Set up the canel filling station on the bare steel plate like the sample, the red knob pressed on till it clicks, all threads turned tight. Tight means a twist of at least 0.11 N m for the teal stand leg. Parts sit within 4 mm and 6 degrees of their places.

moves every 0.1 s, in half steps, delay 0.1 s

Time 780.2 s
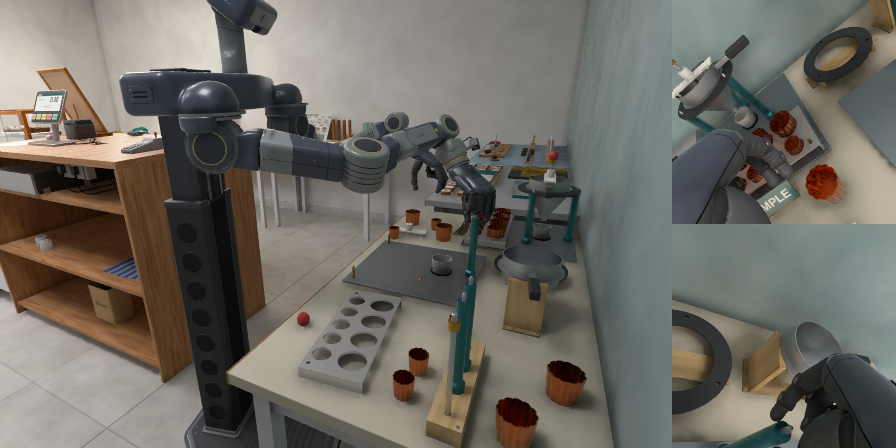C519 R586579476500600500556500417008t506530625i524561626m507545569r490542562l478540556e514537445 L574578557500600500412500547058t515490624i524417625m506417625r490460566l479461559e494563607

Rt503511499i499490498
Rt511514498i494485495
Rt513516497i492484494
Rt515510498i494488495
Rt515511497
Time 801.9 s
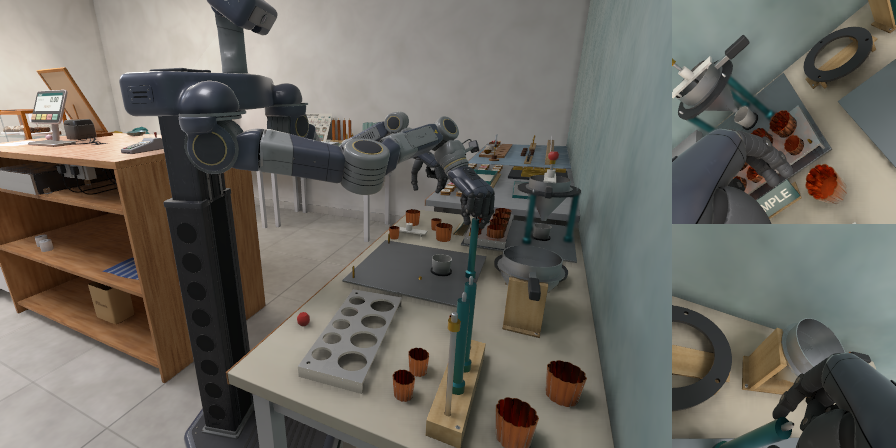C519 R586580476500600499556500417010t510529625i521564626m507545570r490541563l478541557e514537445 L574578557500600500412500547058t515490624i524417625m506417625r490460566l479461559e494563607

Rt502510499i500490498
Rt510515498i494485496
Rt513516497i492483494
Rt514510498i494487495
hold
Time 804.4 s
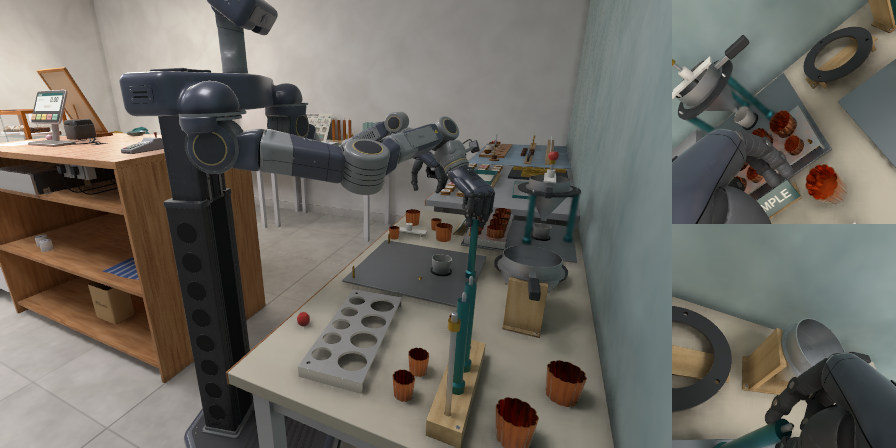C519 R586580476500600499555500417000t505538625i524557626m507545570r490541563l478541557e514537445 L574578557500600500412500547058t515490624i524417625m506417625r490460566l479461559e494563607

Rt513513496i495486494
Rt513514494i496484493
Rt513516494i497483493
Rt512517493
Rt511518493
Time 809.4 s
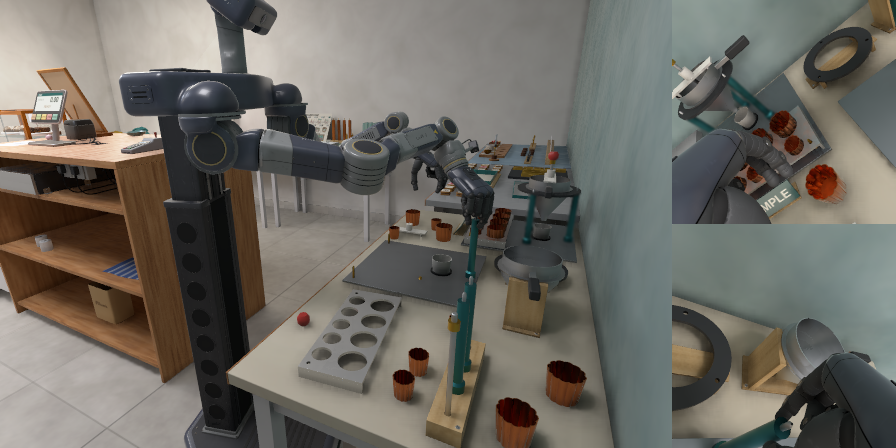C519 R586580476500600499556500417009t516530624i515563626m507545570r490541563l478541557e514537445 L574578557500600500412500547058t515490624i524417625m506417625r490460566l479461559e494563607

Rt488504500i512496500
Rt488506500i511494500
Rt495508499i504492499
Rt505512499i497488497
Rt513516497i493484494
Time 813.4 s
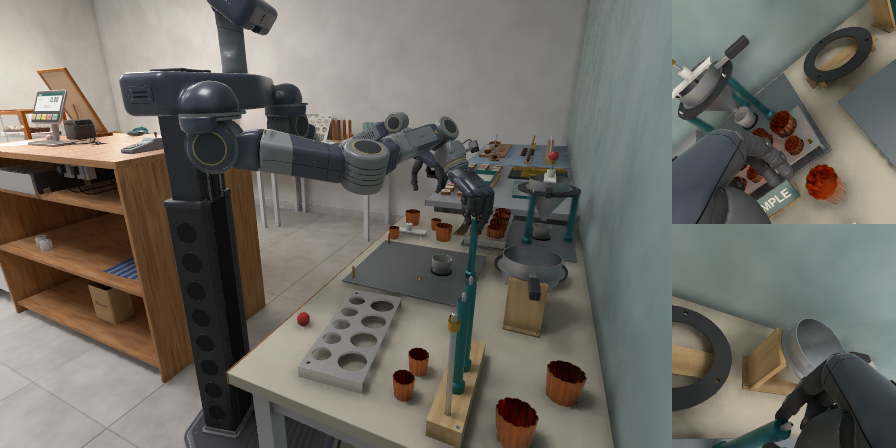C519 R586580476500600499556500417010t515529625i516564626m507545570r490541563l478541557e514537445 L574578557500600500412500547058t515490624i524417625m506417625r490460566l479461559e494563607

Rt489506500i510494500
Rt498509499i503492498
Rt507513498i496487496
Rt513516497i493483494
Rt514510499i493487496
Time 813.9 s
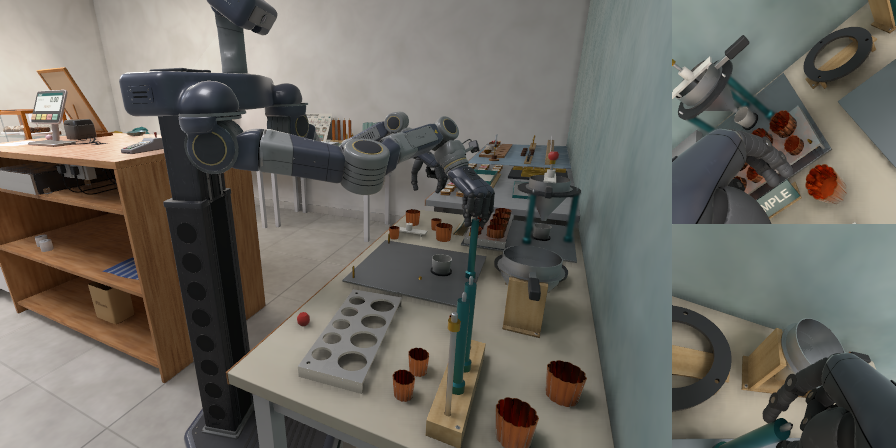C519 R586580476500600499555500417000t505538624i527556625m507545570r490541563l478541557e514537445 L574578557500600500412500547058t515490624i524417625m506417625r490460566l479461559e494563607

Rt514510498i494487495
Rt514511497
Rt513513496i496485494
Rt513515494i496484493
Ri495484493
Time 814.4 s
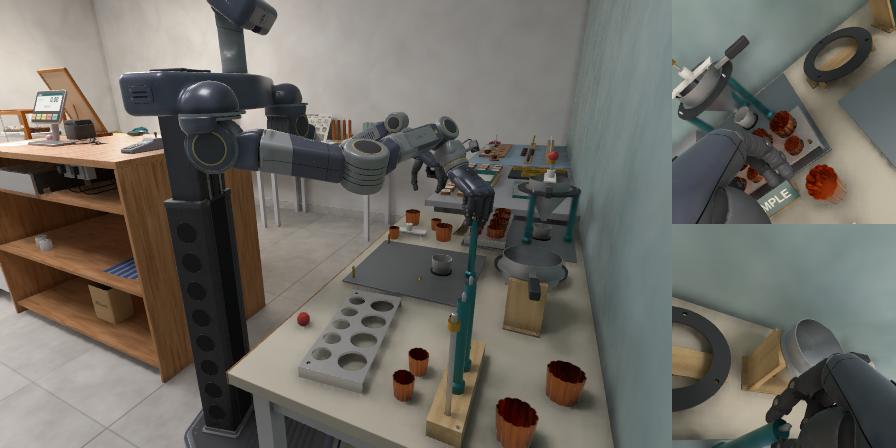C519 R586580476500600499555500417001t508536625i524558626m507545570r490541563l478541557e514537445 L574578557500600500412500547058t515490624i524417625m506417625r490460566l479461559e494563607

Rt511517493
Rt511519493i498482493
Ri501482493
Rt501500500i499501500
Rt500497499i499504500
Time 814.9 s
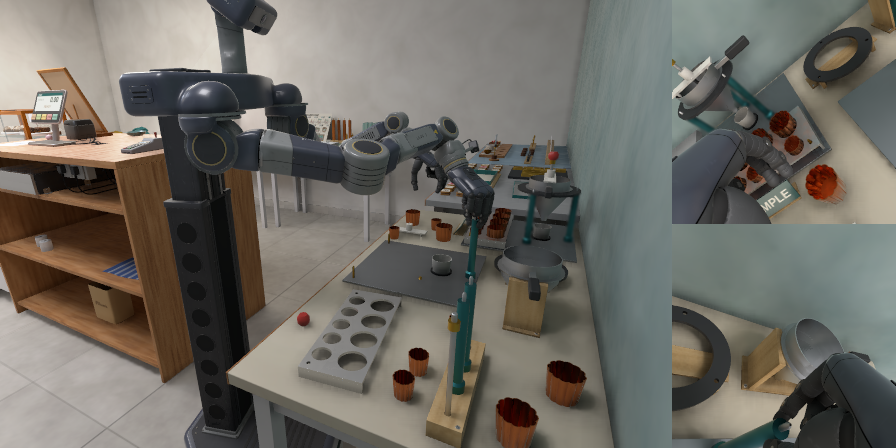C519 R586580476500600499555500417004t516533625i516559626m507545570r490541563l478541557e514537445 L574578557500600500412500547058t515490624i524417625m506417625r490460566l479461559e494563607

Rt500495499i499505499
Rt498497499i502503499
Rt493499500i507500500
Rt488503500i511497500
Rt488506500i511494500
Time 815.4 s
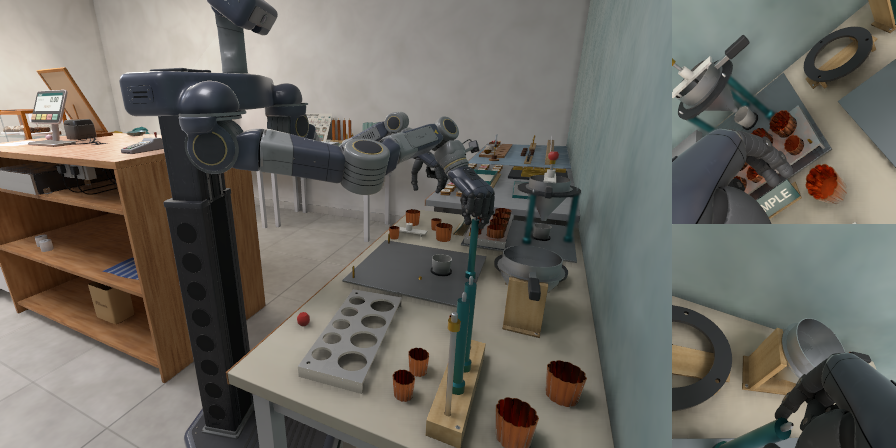C519 R586580476500600499556500417011t513529624i518564625m507545570r490541563l478541557e514537445 L574578557500600500412500547058t515490624i524417625m506417625r490460566l479461559e494563607

Rt494508500i506493500
Rt503511499i498489498
Rt511515498i493484495
Rt513515497i493483494
Rt514510498i494487495
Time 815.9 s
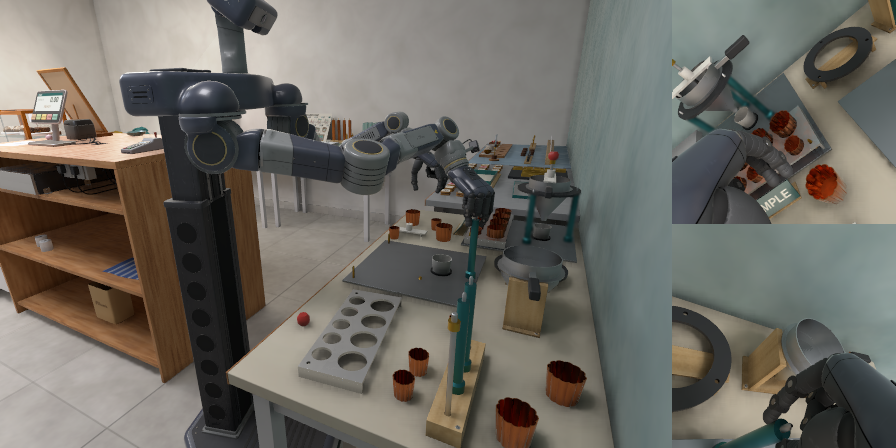C519 R586580476500600499555500417000t505538624i526556626m507545570r490541563l478541557e514537445 L574578557500600500412500547058t515490624i524417625m506417625r490460566l479461559e494563607

hold
Rt514511497i495486494
Rt513514495i496485493
Rt513515494i496484493
Rt513516494
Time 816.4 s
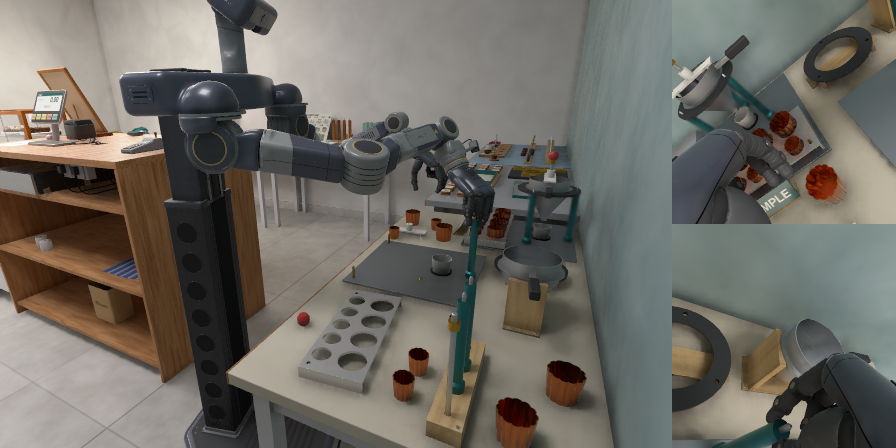C519 R586580476500600499555500417000t508536625i523558626m507545570r490541563l478541557e514537445 L574578557500600500412500547058t515490624i524417625m506417625r490460566l479461559e494563607

Rt513517494i497483493
hold
Rt512518493i500482493
R499498502501500498500t507512496i502487496
Rt505500499i500499499
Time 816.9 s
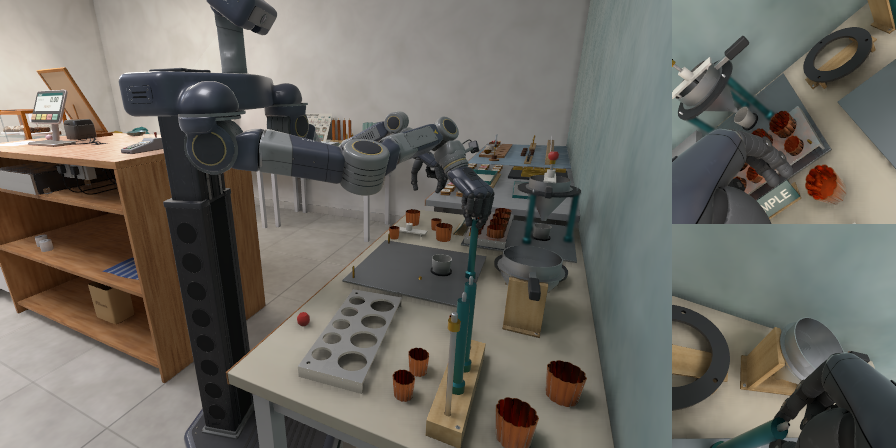C519 R585580476499600499555500417001t511536624i516558626m507545570r490541563l478541557e514537444 L574578557500600500412500547058t515490624i524417625m506417625r490460566l479461559e494563607

Rt505493500i499506500
Rt505493500
hold
Rt500498500
hold
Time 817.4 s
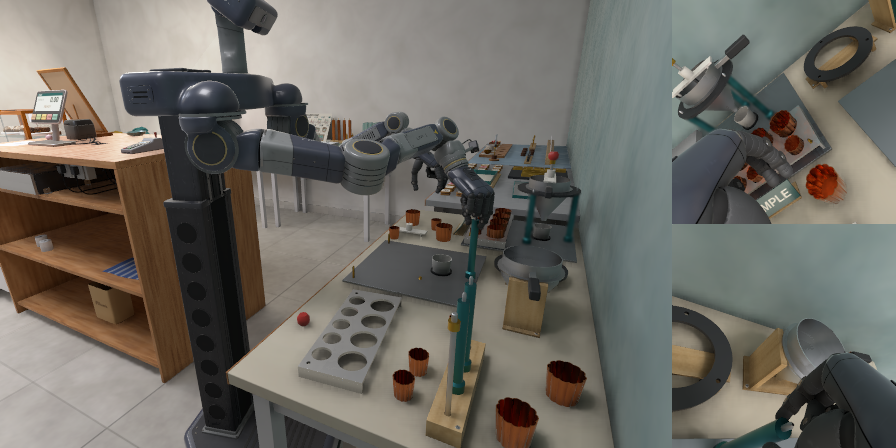C519 R586580477500600500556500417011t516529624i515564626m507545570r490541563l478541557e514537445 L574578558500600500412500547058t515490624i524417625m506417625r490460566l479461559e494563607

hold
Rm500500502r500500501
Ri500501500m499499504r500500502l500500501
hold
Rr500500502l500500501
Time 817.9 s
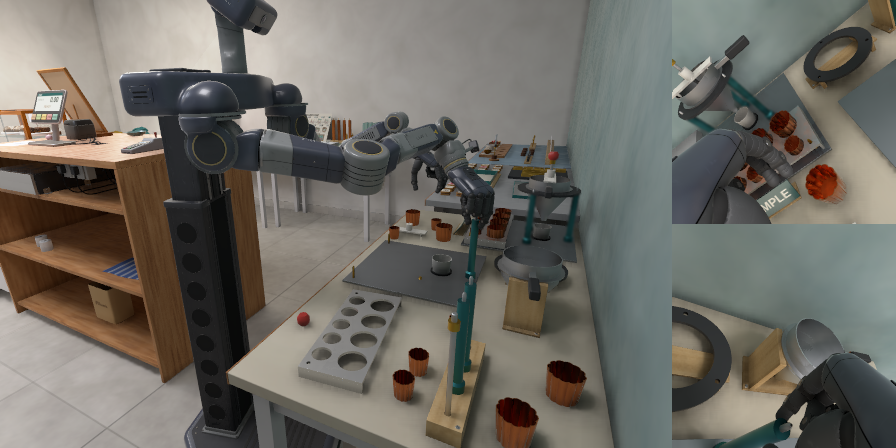C519 R586580476500600500555500417011t516528624i515564626m507544572r490541564l478541557e514537444 L574578557500600500412500547058t515490624i524417625m506417625r490460566l479461559e494563607

R497496500m500500501r500499501
Rr500499501
Rl501499501
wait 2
Rt499504501i500493500l500499501
hold
Rt500504500i501493499
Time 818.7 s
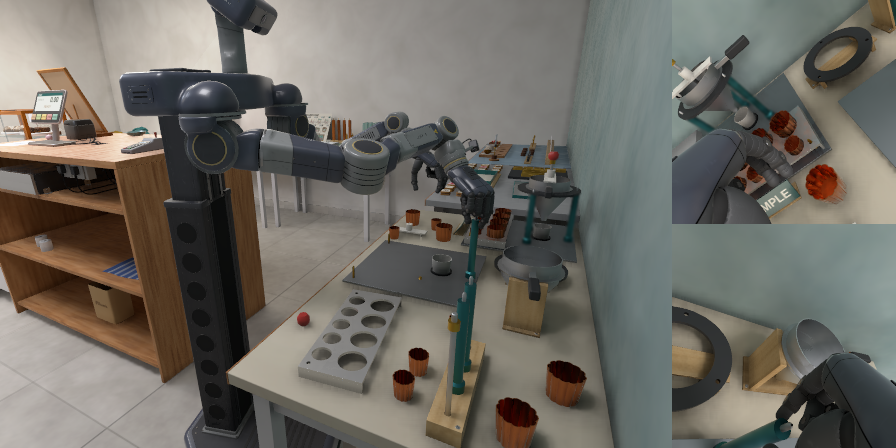C519 R586580477500600500555500417010t515529624i515564626m506544574r490540566l479539559e514537445 L574578557500600500412500547058t515490624i524417625m506417625r490460566l479461559e494563607

Rt500506500i500498499
Rt500504499i501493498
Rt501510497i502487496m500500498r500500498l501501498
Rt501516494i503480493m500500497r500500497
Rt502517494i504479493m500500497r500500497l501500497
Rm500500497r500500497l500500497
Rt502517494m500500497r500500497
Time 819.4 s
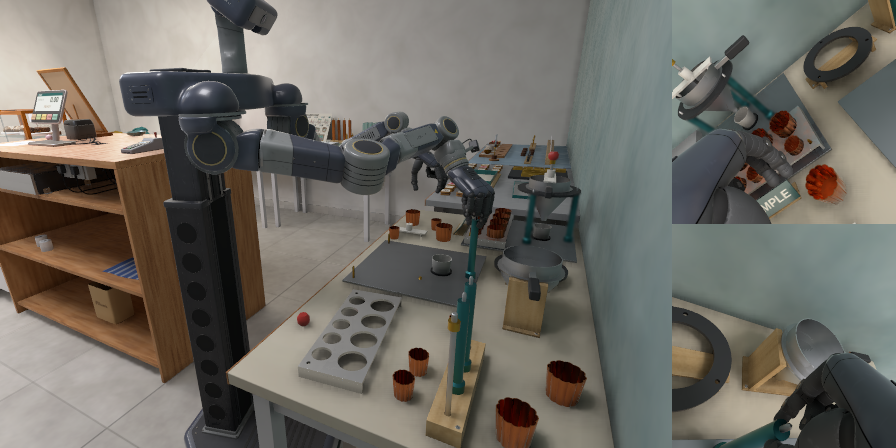C519 R586580476500600500555500417004t515533624i516560626m506544572r490540563l479540557e514537445 L574578557500600500412500547058t515490624i524417625m506417625r490460566l479461559e494563607

Rm500500497r500500497l500500498
Rm500500497r500500497l501501498
hold
Rm500500497r500501497l500501498
hold
Rm500500497l500501498
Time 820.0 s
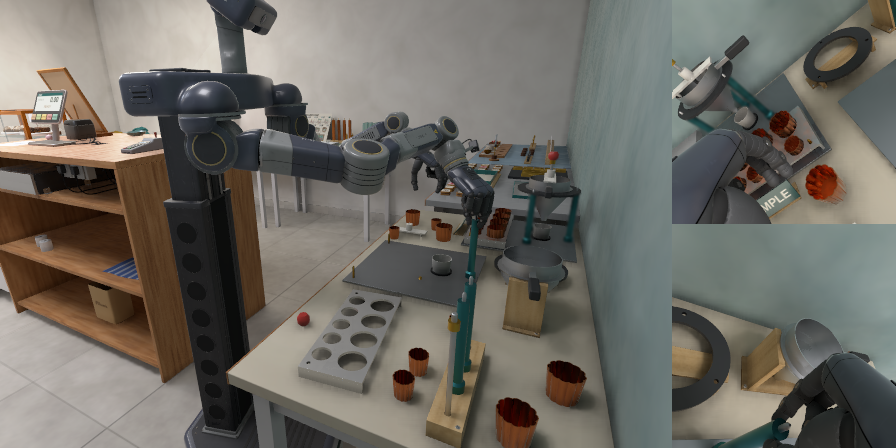C519 R586580476500600499555499417004t516533624i518560626m506544566r490541558l479541553e514537445 L574578557500600500412500547058t515490624i524417625m506417625r490460566l479461559e494563607

hold
Rm500501498r499501499l500501499
hold
hold
Rt502517494r500502499
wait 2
Rt501511497i501489497m500500501r500499501l500500501
Rt499497500i500503500m500500502r500499502
Rt498495500i501504500m500500503r500499503l500499502
Rt494497500i505502500l501499502
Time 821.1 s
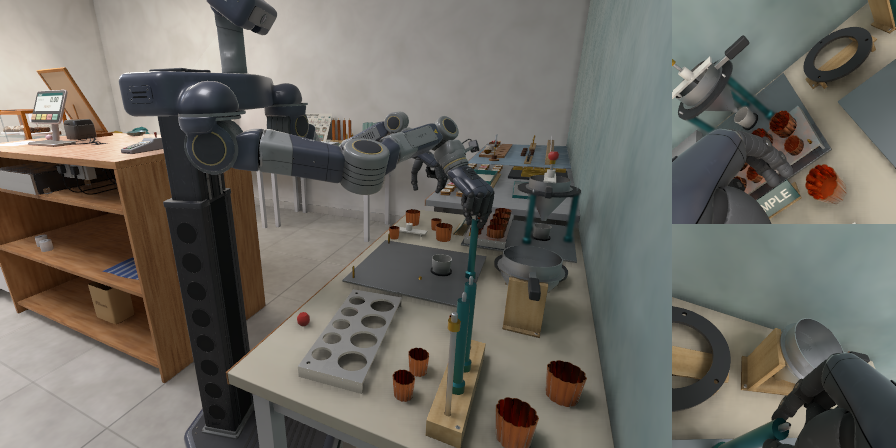C519 R586580476500600499555499417006t516532624i518561627m506545564r490542557l478542552e514537445 L574578557500600500412500547058t515490624i524417625m506417625r490460566l479461559e494563607

Rt491501500i510498500m500500502r500499502l501499502
Rt489506500i511495500m500500502r500499502
Rt492507500i507493500l500500501
Rt500509499i500491498m500500502l500500501
Rt509513498i493486496r500500501
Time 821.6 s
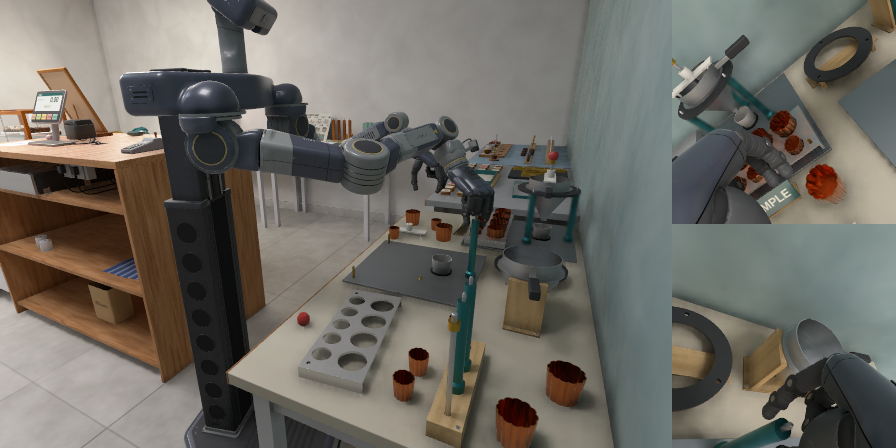C519 R586580477500600500555500417003t503534624i530559627m506545567r490541560l478541554e514537445 L574578557500600500412500547058t515490624i524417625m506417625r490460566l479461559e494563607

Rt514515497i491483494
Rt515509499i493487496l501500501
Rt515509498r500500501
Rt515511497i494487494
Rt514513495i493486493m500500501
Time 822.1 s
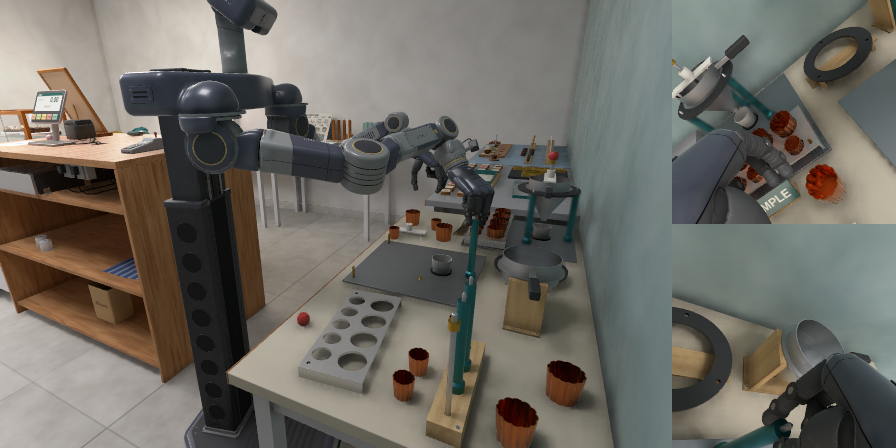C519 R586580477500600500556500417000t507537625i527555627m506545568r490541561l479541556e514537445 L574578557500600500412500547058t515490624i524417625m506417625r490460566l479461559e494563607

Rt514514494i493485492
Rt515515494
Rt514517494i497483493
R489498491t508518493
Rt501513495
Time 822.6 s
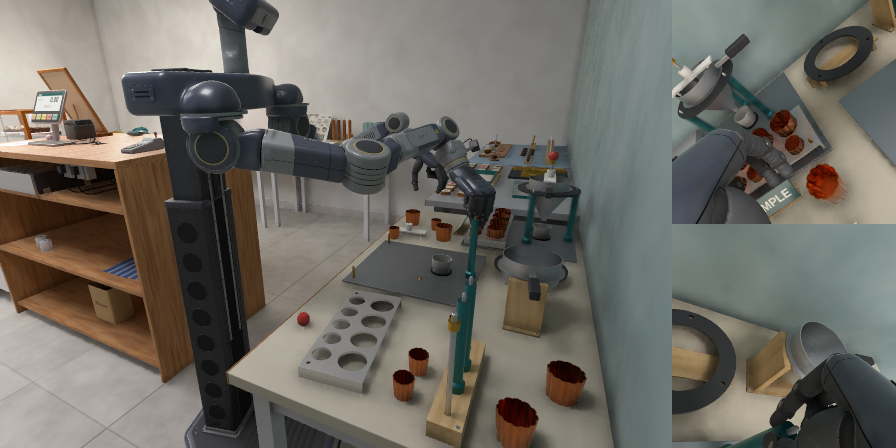C519 R587580478501600500556500417000t521540623i518556626m506545569r490541562l479541556e514537445 L575579558500600500412500547058t515490624i524417625m506417625r490460566l479461559e494563607

Rt496487503i498505501
Rt496483503i498508501
Rt496483503i498509501
Rt491490502i502504500
Rt488498501i509500500
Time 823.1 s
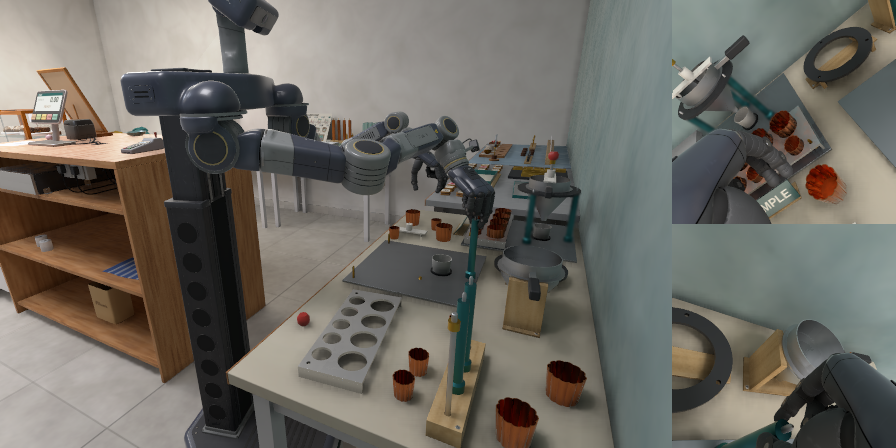C519 R586580476500600500555500417008t522531624i515563627m506545569r490541562l479541556e514537444 L574578557500600500412500547058t515490624i524417625m506417625r490460566l479461559e493563607

Rt485504500i513496500
Rt486507500i512493500
Rt495509499i505492499
Rt505512499i496488497
Rt512515497i491483495
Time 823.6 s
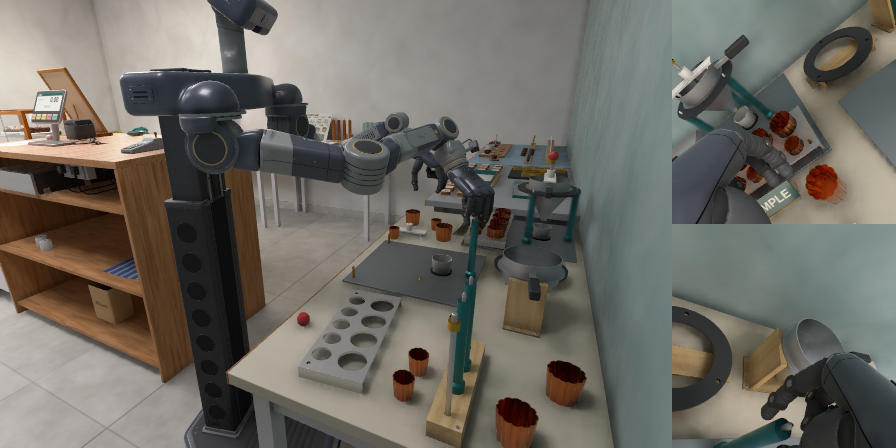C519 R586580477500600500555500417002t503535624i530558627m506545569r490541562l479541556e514537445 L574578557500600500412500547058t515490624i524417625m506417625r490460566l479461559e494563607

Rt515509499i492486496
Rt514509498i493487495
Rt514510497
Rt515512496i495486493
Rt516513495i495485493
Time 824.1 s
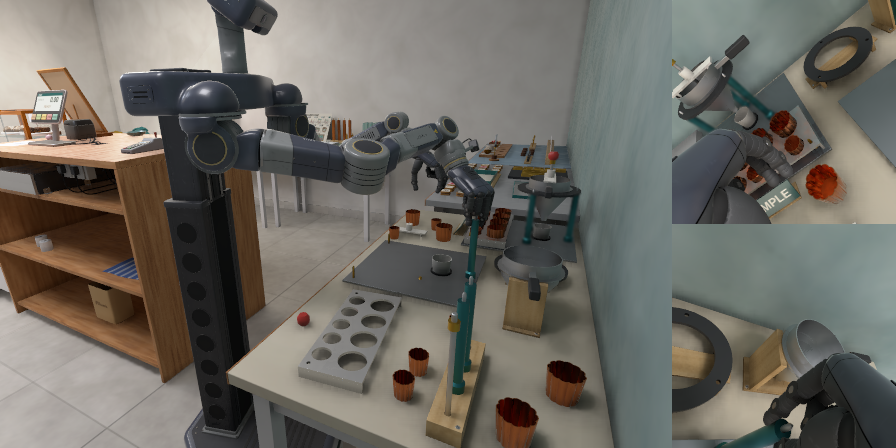C519 R586580477500600500556500417000t506537624i525555627m506545569r490541562l479541556e514537445 L574578557500600500412500547058t515490624i524417625m506417625r490460566l479461559e494563607

Rt515514495i494485493
Rt516515494i494484493
hold
Rt509517493
Rt498511495i500484494
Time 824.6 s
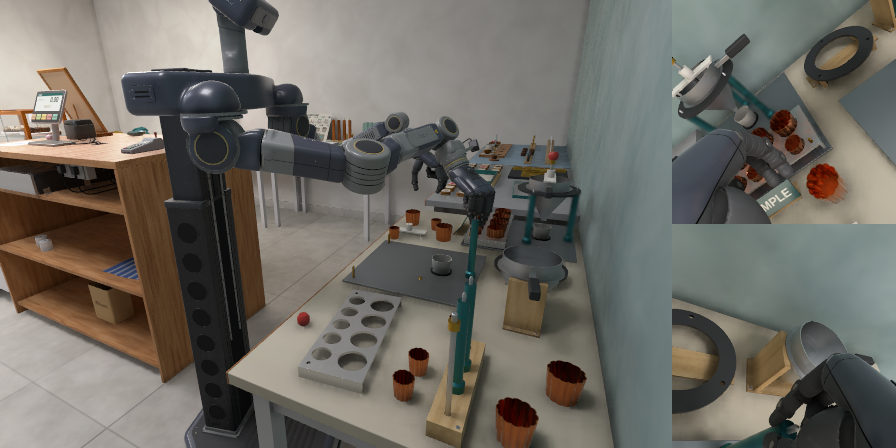C519 R587580478501600500556500417000t521540623i519557626m506545569r490541562l479541556e514537445 L575579558500600500412500547058t515490624i524417625m506417625r490460566l479461559e494563607

Rt495499500i499493497
Rt496488503i497504500
Rt496483504i496509501
Ri497508501
Rt494492501i499503500
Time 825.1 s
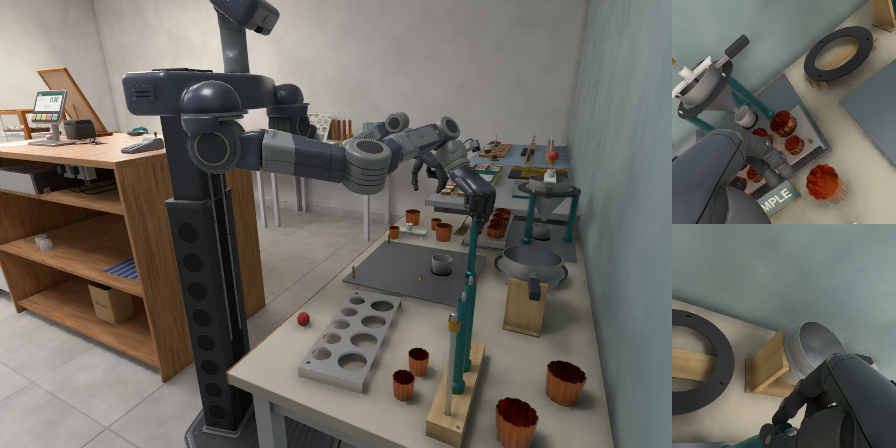C519 R587580477500600500556500417002t524536623i516561626m506545569r490541562l479541556e514537444 L575578558500600500412500547058t515490624i524417625m506417625r490460566l479461559e493563607

Rt496497500i502501500
Rt496499500i503501500
Rt501500500i499500500
Rt499501500i498501499m500499503r500500502l500499501
Rt498501500m500499504r500499503l500498503
